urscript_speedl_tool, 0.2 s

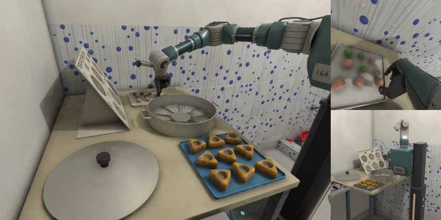R -21 350 907, 0 100 0, 15 0 99, 21, tips 15 22 125, 15 72 125, 6 44 75, -10 40 66, -21 39 59. Base. Camera 1194, 1 45 89, 100 -3 0

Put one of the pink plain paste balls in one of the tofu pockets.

speedl(in_tool([0.002, -0.002, 0.022, 0.00, 0.00, 0.00]), a=5)
rq_move(212)
set_thumb([-0.002, 0.022, 0.002])
set_index([0.001, -0.017, 0.000])
set_middle([0.000, 0.000, 0.000])
set_ring([0.000, 0.000, 0.000])
set_little([0.000, 0.000, 0.000])
set_base([0.000, 0.000, 0.00])
